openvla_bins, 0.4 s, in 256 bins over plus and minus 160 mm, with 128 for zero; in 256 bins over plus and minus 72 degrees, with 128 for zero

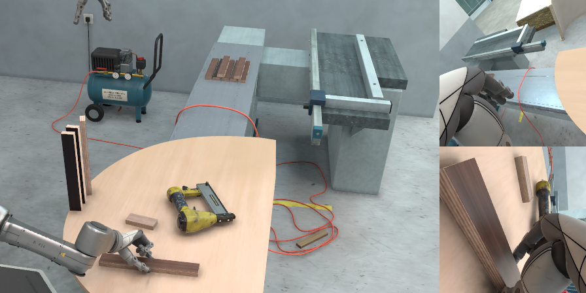R -215 348 1592, 61 73 32, 13 -49 86, 20, tips 14 24 134, 17 73 135, 7 47 75, -11 43 67. L -459 -461 1920, -5 87 50, -80 27 -54, 104, tips 9 10 133, 25 -112 135, 6 -113 135, -11 -113 131. Camera 1986, 4 -87 -49

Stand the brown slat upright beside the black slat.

129 114 120 127 127 129 12 127 128 128 128 128 128 128 128 125 128 129 125 128 128 128 128 128 128 255 128 128 128 128 128 128 128 128 128 128 128 128
